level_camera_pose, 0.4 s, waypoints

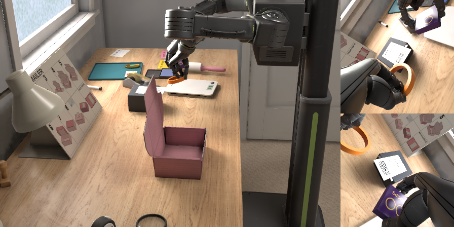R 20 682 1935, 20 98 6, -94 21 -27, 49, tips 13 9 104, 20 70 105, 5 70 105, -8 36 47, -18 35 43. L 34 672 1761, 21 97 -11, 85 -24 -46, 0, tips 11 -29 104, 19 -40 105, 5 -42 105, -8 -36 47, -18 -35 43. Base. Camera 1590, -1 43 90, 100 2 0
R505671734520598506406521473049t500500500i500500500m500500500r500500500l500500500 L509668690521597489585476454000t500500500i500500500m500500500r500500500l500500500 B500500500

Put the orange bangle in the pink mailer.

R505671734520598506406521473034t503538489i498479496m500482495r500499500l501499501 L508668690t508465481i495518490m498518488 B458620498
